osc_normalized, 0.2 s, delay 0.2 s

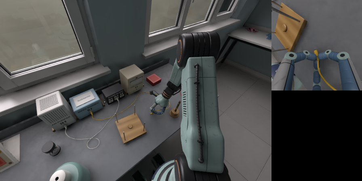R 317 -178 32, 4 52 -85, -8 -85 -53, 6, tips 0 -10 132, 11 6 133, -10 6 133. Base. Camera 41 165 720, 56 -39 -74, -57 -82 0

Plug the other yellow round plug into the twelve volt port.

[0.001, -0.018, -0.051, 0.000, 0.000, 0.000, 0.82, 0.000, 0.007, -0.006, -0.006, -0.006, -0.006, 0.007, -0.006, -0.012, 0.000, 0.000, 0.000]
